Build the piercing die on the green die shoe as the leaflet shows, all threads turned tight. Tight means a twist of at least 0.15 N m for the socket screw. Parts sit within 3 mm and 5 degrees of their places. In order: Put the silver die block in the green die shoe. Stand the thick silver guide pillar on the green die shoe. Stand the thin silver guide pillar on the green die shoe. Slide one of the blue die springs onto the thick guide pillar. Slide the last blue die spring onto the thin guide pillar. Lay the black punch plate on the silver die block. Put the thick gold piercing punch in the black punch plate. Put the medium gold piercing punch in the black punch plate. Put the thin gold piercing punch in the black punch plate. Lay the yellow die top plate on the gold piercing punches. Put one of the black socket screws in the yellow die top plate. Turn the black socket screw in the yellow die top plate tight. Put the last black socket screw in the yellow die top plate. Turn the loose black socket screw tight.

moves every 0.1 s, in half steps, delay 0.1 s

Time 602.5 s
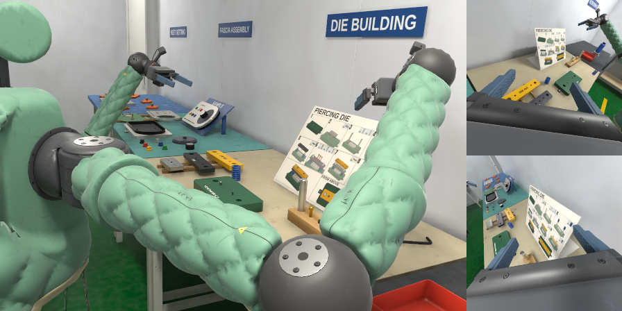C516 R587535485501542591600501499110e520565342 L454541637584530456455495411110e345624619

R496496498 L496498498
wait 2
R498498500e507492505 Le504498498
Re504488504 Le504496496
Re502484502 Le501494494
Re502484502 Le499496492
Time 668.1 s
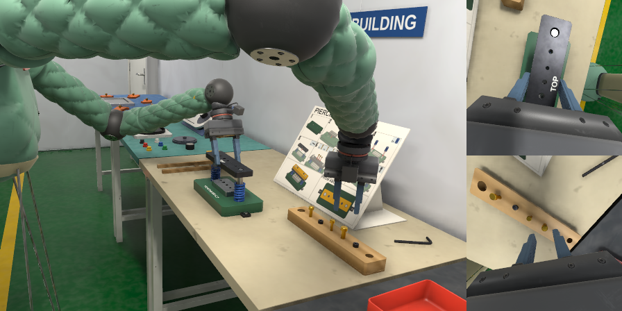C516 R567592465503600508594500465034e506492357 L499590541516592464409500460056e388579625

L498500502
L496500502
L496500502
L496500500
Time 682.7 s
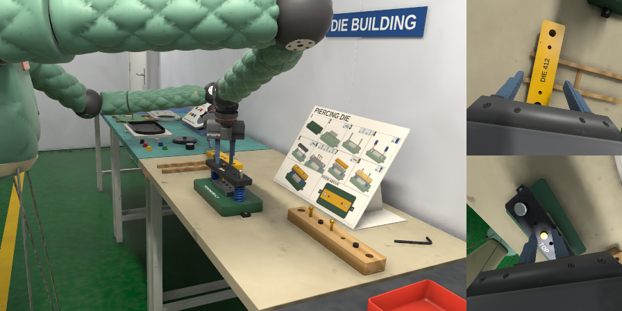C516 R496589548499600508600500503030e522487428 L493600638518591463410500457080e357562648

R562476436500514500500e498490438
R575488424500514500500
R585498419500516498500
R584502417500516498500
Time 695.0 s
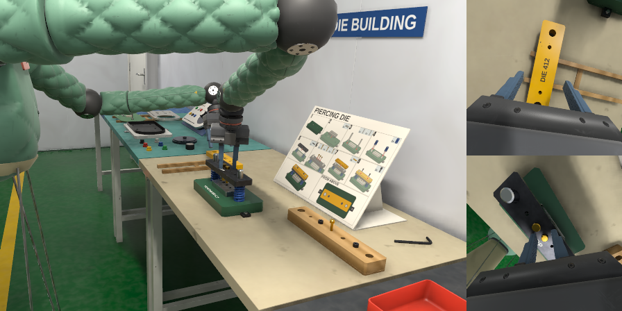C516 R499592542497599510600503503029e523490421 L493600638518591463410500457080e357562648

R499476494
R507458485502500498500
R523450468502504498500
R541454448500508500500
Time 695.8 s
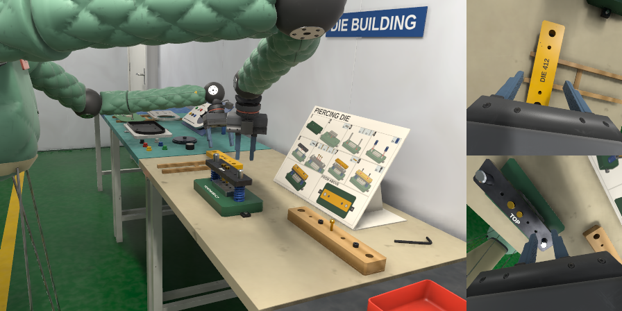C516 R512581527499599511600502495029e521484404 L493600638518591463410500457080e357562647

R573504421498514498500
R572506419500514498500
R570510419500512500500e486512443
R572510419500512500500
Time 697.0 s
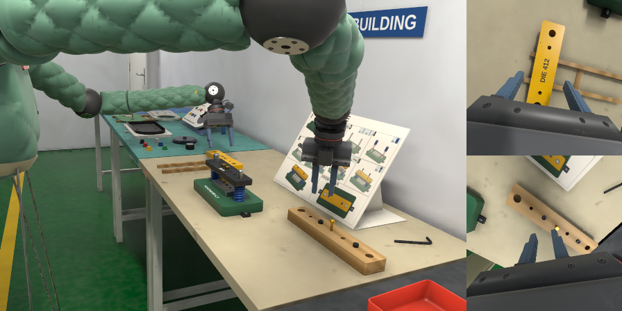C516 R559589478502600509594501467029e510490364 L493600638518591463410500457080e357562647

R522520476
R509518489500502500500
hold
hold
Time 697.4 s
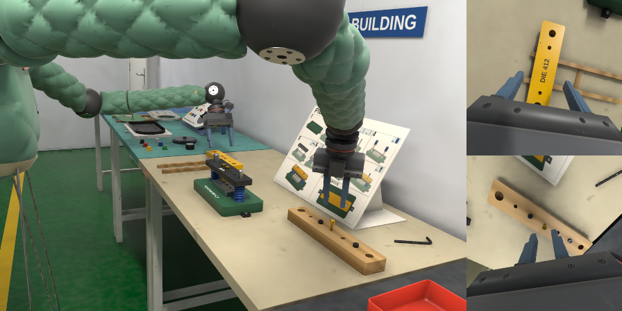C516 R563593475502600508594501465029e509492363 L493600638518591463410500457080e357562647

R498496500
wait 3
R496496502
hold
hold
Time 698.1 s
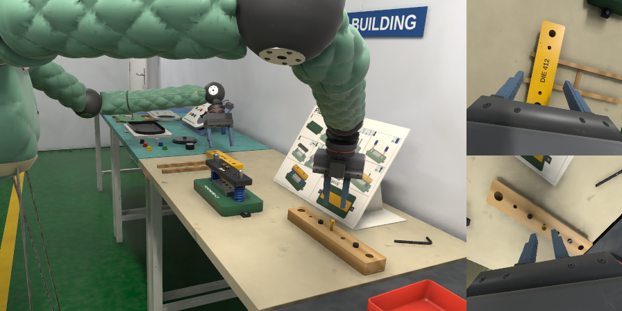C516 R563593475502600508594501465029e510492363 L493600638518591463410500457080e357562647

hold
R498512500
R500526502
R500538504e515514531
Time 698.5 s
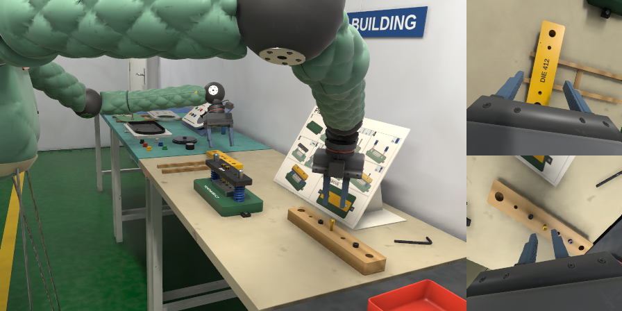C516 R563595476503600508594501465029e510493364 L493600638518591463410500457080e357562647

R500542504500498498500
R498536504
R498522500
R498508500
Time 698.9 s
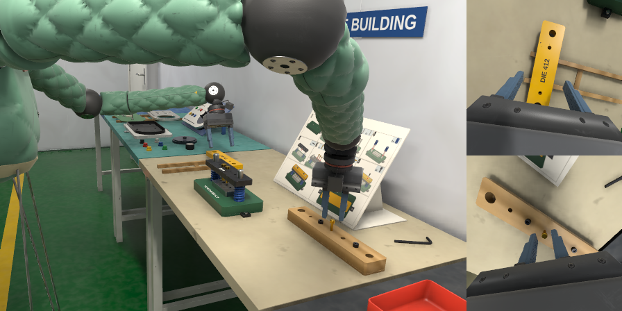C516 R563603476503600508594500466029e511495367 L493600638518591463410500457080e357563648

hold
hold
hold
R498498498500500500472
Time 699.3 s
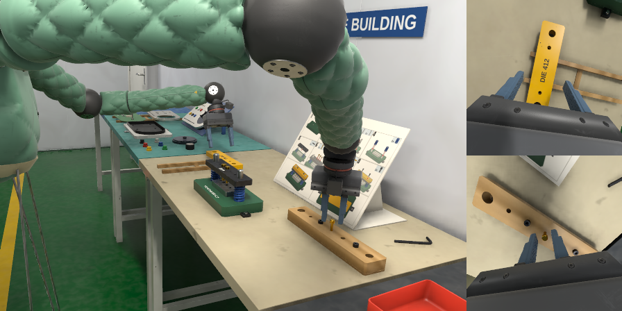C516 R563604477503600508594500466029e511496367 L493600638518591463410500457080e357563648

hold
hold
hold
hold
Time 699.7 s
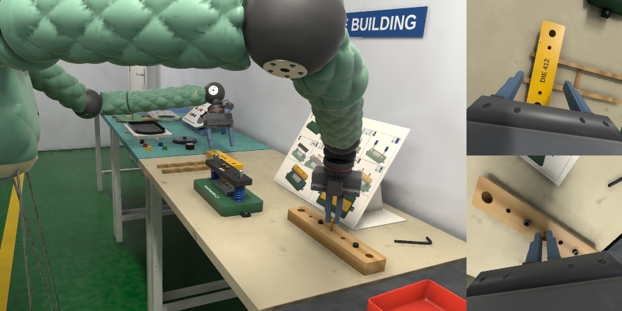C516 R563604476503600508594500466010e511496367 L493600638518591463410500457080e357563648

hold
R498488500 L500506496
R498472500 L503522490
R496456500 L504538483
R494448503 L506544479
R480446518500496500500 L506542479
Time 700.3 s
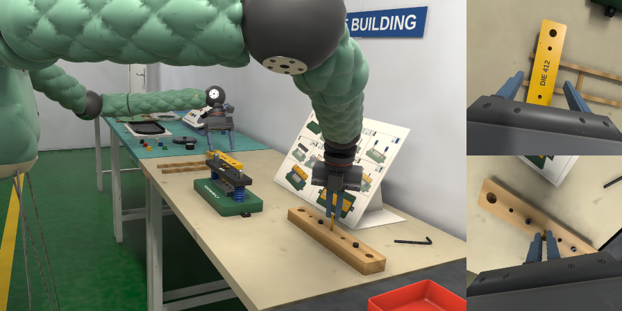C516 R563599476503600508594500466010e510493365 L494606636518591463410500457080e358566646

R456444542500492500500e513478531 L504534482
R436446563500490500500 L503520490
R427452571500488500500 L500508498
R421458576500486500500
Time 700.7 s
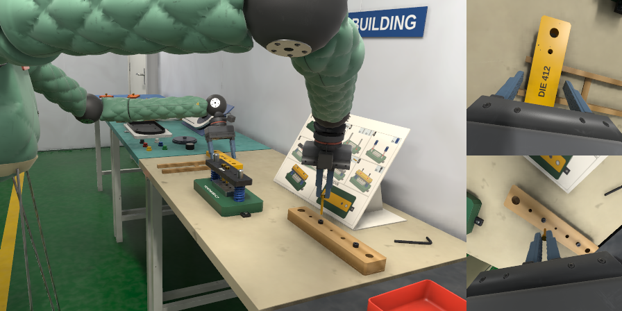C516 R554588486503600509596500471010e512488369 L495612633518591463410500457080e358568644

R421458578500486500500e524484564
R423460576500486502500e522478564
R421462576500486502500
R421464574500486500500
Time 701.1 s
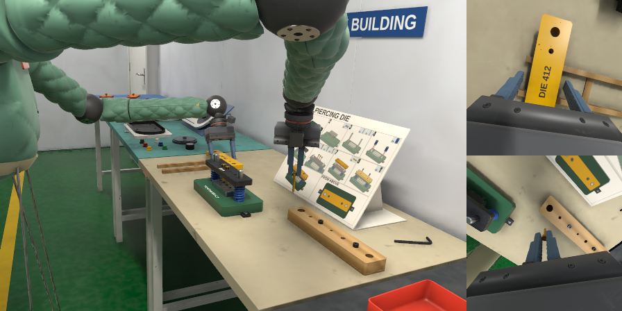C516 R537580502502600509598500481010e515484380 L495612633518591463410500457080e358568644

R421460576500486500500
R421462574500486500500e520482578
R421464574500486500500e518480583
R423466576500486500500e517482587
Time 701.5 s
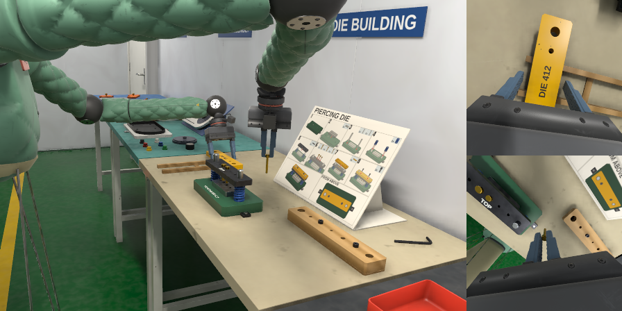C516 R521573518501600509600499491010e518479394 L495612633518591463410500457080e358568644

R423474574500486502500e515490589
R428486567500486502500
R439504556502490500500
R458518538502494500500
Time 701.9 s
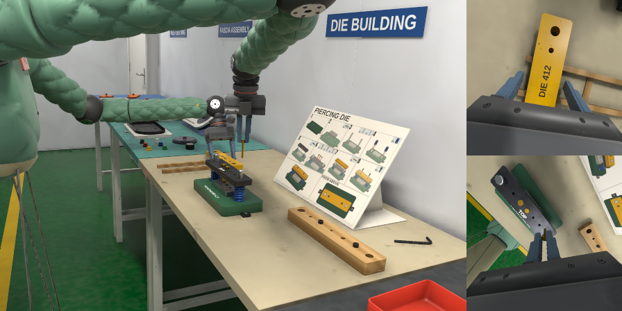C516 R506569533500600508600500501010e520476409 L495612633518591463410500457080e358568644

R476522518502496500500
R490518503
hold
hold
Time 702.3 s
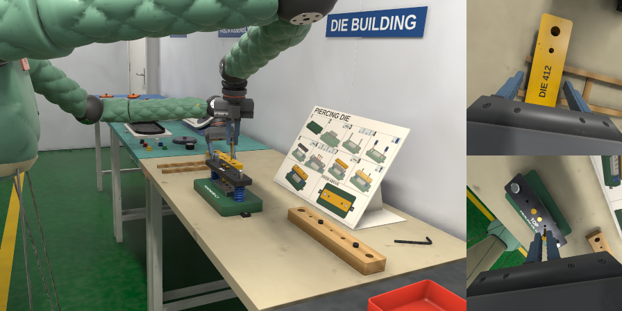C516 R501573537500600509600500503010e521479413 L495612633518591463410500457080e358568644

R500496498
hold
hold
hold
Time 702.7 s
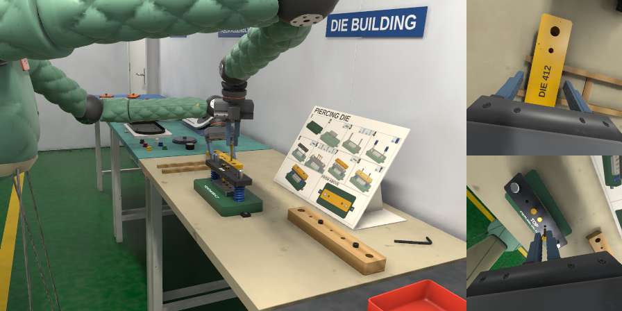C516 R501573537500600509600500503010e521479413 L495612633518591463410500457080e358568644

R501498494 L500496496
hold
R500498496 L500496496
hold
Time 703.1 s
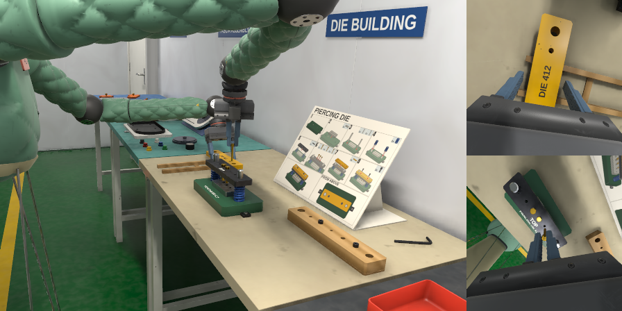C516 R502573536500600509600500503010e521479412 L495612633518591463410500457080e358568644

hold
R498512498498500502500
R496524496
R498530496
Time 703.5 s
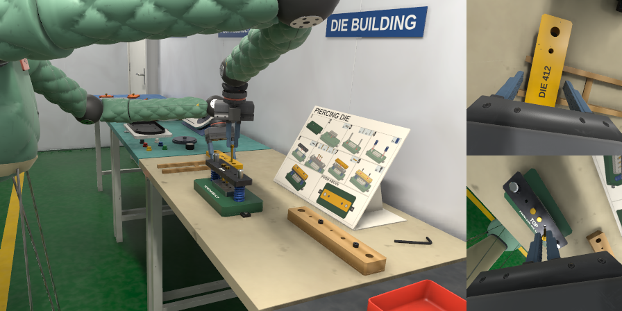C516 R501575537499600508600501503010e521479413 L495612633518591463410500457080e359568644

R498522496500498500500
R498516496
R498506498
R498500498
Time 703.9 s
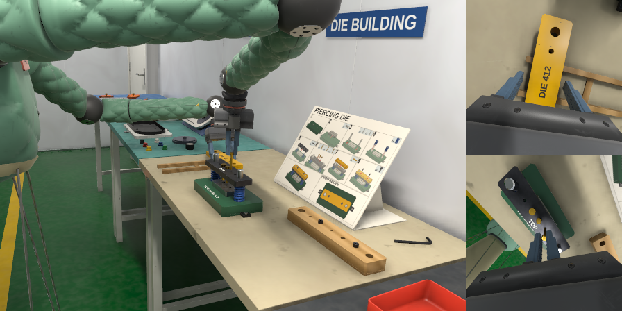C516 R501580536499600508600501504010e522483414 L495612633518591463410500457080e358568644

hold
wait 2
R500498496
Re501504512
R500502496502502500500
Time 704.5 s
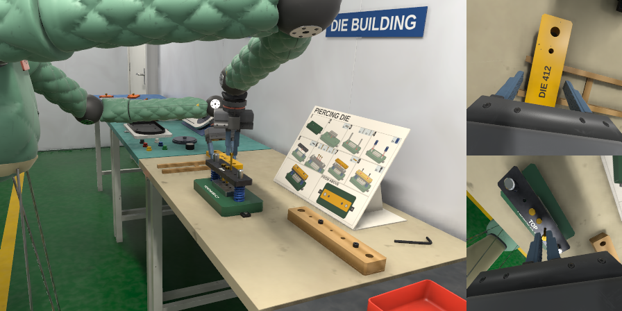C516 R501581536499600508600501504010e522483414 L495612633518591463410500457080e359568644

R500504498
R500510496
R500508498
R498510498
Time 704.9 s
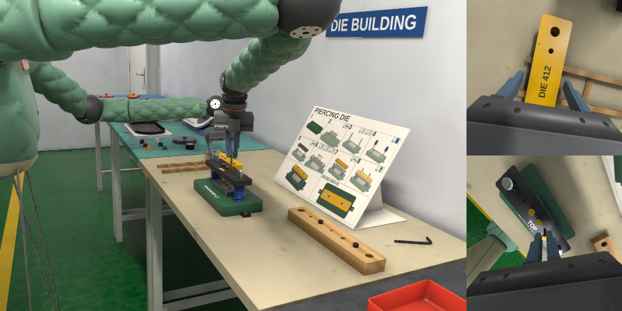C516 R501582536499600509600501503010e522484414 L495612633518591463410500457080e358568644

R498510498
R498510496
R498508496
R498508496
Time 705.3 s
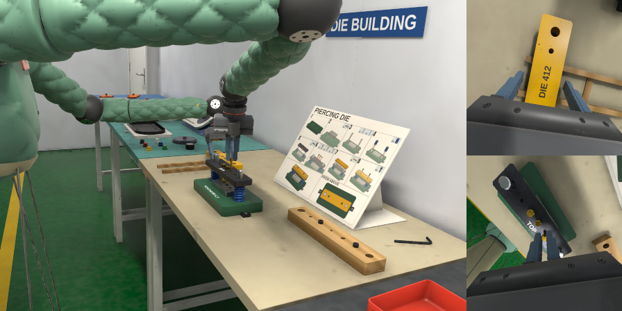C516 R501585537499600509600501503010e522485415 L495612633518591463410500457080e359568644

R500510496
R500510498
R500508498
R498508498
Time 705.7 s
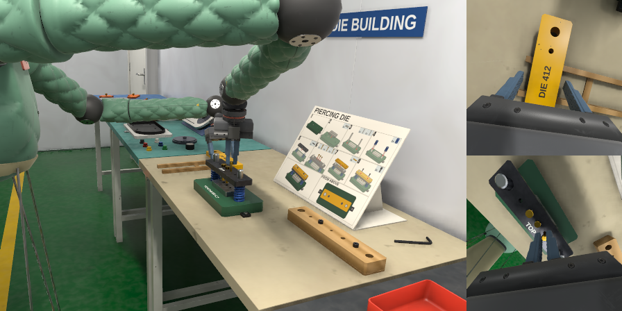C516 R501587537499600509600501503010e522487415 L495612633518591463410500457080e358568644

R498508496
R498510496
R500508498
R500510498
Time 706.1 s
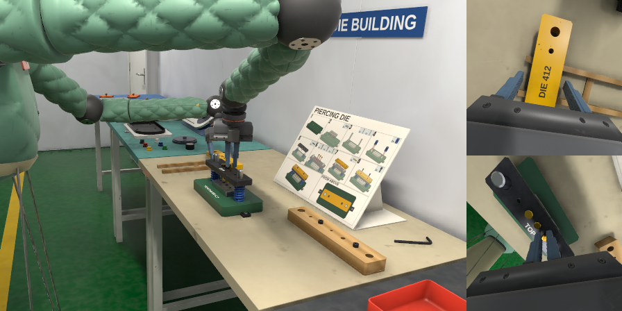C516 R501590536499600509600501503010e522488416 L495612633518591463410500457080e358568644

R498508498
R498510498e502508516
R500508498
R500506498
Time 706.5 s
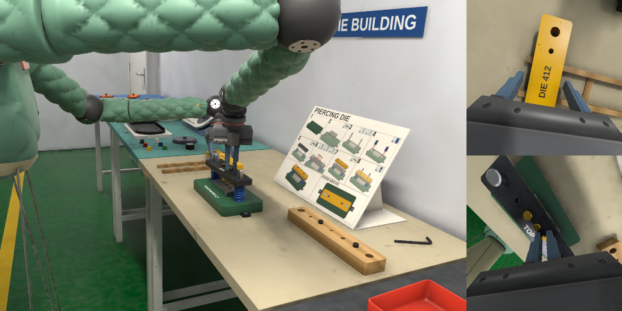C516 R501592537499600509600501503010e523489416 L495612633518591463410500457080e358567644

hold
hold
R500500496500500500516 L500496498500500502460
L500496498500500502460
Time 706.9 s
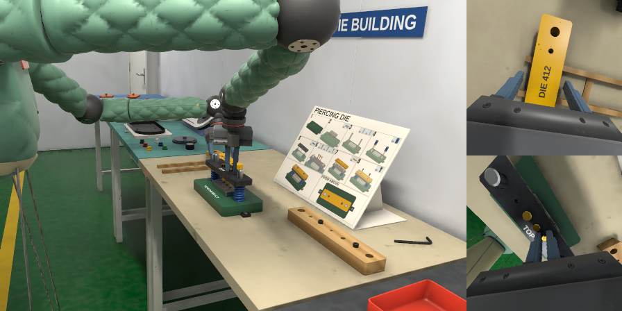C516 R501593537499600509600501503010e523489417 L495612633518591463410500457080e359567644

L500496496500500500460
L500496496502500500460
L500496498502500500460
L500496498500500500490
